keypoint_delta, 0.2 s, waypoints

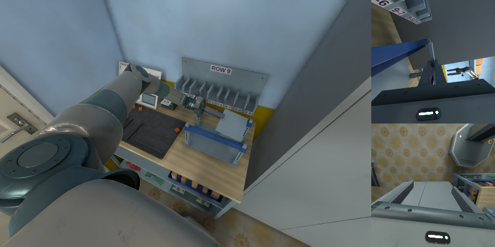R 580 534 -106, 0 100 0, -82 0 57, 128. L 207 569 546, 89 13 -43, 8 -99 -15, 11. Base. Head 34 49. Camera 1575, 0 75 66, 100 0 0

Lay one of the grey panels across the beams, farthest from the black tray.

R499500500501499500501500500 L499511493500510502502488498 B500500500 E499500
